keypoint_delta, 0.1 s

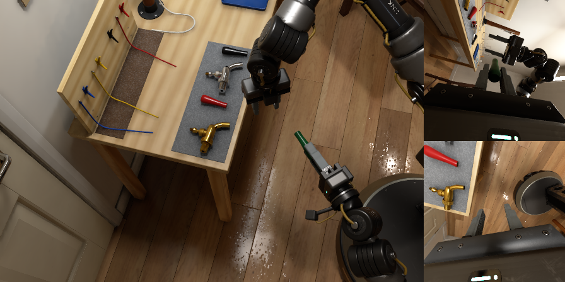R 49 1093 576, 2 100 -7, 96 0 28, 44. L 149 1063 435, -48 3 88, -8 -100 -1, 23. Camera 1231, -8 91 40, 100 8 0

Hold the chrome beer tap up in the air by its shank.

R466521541494500510497501492 L500500500502523500498477500
